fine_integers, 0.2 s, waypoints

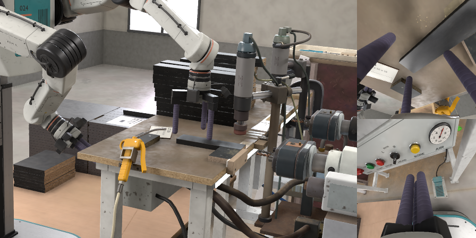R 403 -32 709, 80 19 -57, 39 -88 25, 9. L 745 -32 858, -1 0 -100, 87 -49 -1, 110. Camera 1363 -1640 1346, -37 89 -25, 91 40 5
40332,-3153,70885,26526,7469,14376,869,74502,-3194,85792,-27091,-15755,96,10982

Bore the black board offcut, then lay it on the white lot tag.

40276,-3104,70852,26504,7470,14395,3,75474,-3137,83857,-27123,-15779,0,10982
